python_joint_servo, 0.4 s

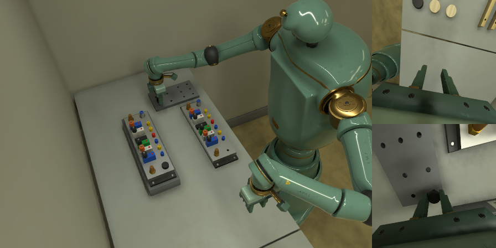R joints 59 30 -30 66 90 -129 -128, 590 -347 848, 0 0 -100, -11 99 0, 27. L joints 78 73 -61 116 132 -125 2, 424 367 982, 0 0 -100, 99 11 0, 36. Torso joints 291. Camera 722 759 1920, -15 -64 -75, -96 28 -5
right.servo_j([1.031, 0.528, -0.529, 1.159, 1.569, -2.260, -2.234])
right.gripper.move(0.027)
left.servo_j([1.359, 1.270, -1.068, 2.023, 2.297, -2.177, 0.027])
left.gripper.move(0.036)
torso.move(0.291)

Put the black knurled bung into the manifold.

right.servo_j([1.116, 0.562, -0.540, 1.230, 1.790, -2.485, -2.040])
right.gripper.move(0.000)
left.servo_j([1.356, 1.270, -1.068, 2.023, 2.294, -2.174, 0.025])
